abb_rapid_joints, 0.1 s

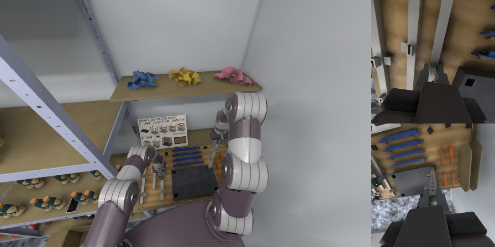R joints 26 21 18 102 0 38 -16, 404 -357 350, 0 0 -100, -18 -98 0, 19. L joints -23 80 10 69 -2 18 15, 481 12 44, 5 -1 -100, -18 -98 0, 23. Torso joints 975. Base. Camera 22 -28 976, 68 -23 -69, -32 -95 0
T_ROB_R: MoveAbsJ [26.2,21.4,18.3,102.2,0.2,38.2,-15.8], vmax, fine, tool0;
T_ROB_R: g_MoveTo 19.3;
T_ROB_L: MoveAbsJ [-23.1,80.4,10.0,69.0,-2.5,17.6,15.0], vmax, fine, tool0;
T_ROB_L: g_MoveTo 23.2;
Set_torso [975.2];
Set_base [0.0,0.0,0.0];

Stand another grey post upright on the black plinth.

T_ROB_R: MoveAbsJ [26.1,21.3,18.2,102.2,0.2,38.3,-15.7], vmax, fine, tool0;
T_ROB_R: g_MoveTo 0.1;
T_ROB_L: MoveAbsJ [-22.9,80.4,10.0,69.0,-1.6,17.7,14.3], vmax, fine, tool0;
T_ROB_L: g_MoveTo 4.2;
